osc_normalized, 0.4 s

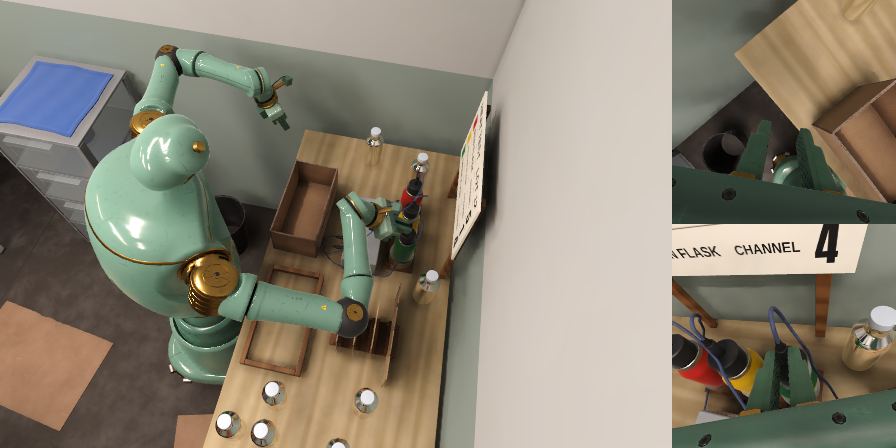R 614 -214 216, 74 -26 -63, -33 -94 0, 10. L 458 308 216, 33 -2 -94, -3 -100 1, 28. Base. Camera 118 -691 1355, 24 44 -87, 89 -45 2

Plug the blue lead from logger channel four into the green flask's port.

[0.000, -0.002, -0.107, 0.000, 0.000, 0.000, 1.00, 0.000, 0.000, 0.000, 0.000, 0.000, 0.000, 0.50, 0.000, 0.000, 0.000]
